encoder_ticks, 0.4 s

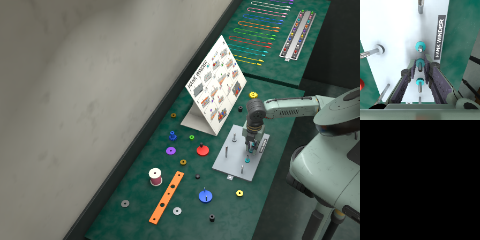R joints 86 94 -81 137 99 -94 -60, 536 -97 33, 0 0 -100, -93 -36 0, 19. Torso joints 602. Base. Camera -70 807 1361, 53 -44 -73, -69 -72 -6
3026,3118,1130,3606,3180,983,1369,19,602,0,0,2048

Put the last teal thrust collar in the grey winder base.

3026,3118,1130,3606,3180,983,1369,33,602,0,0,2048
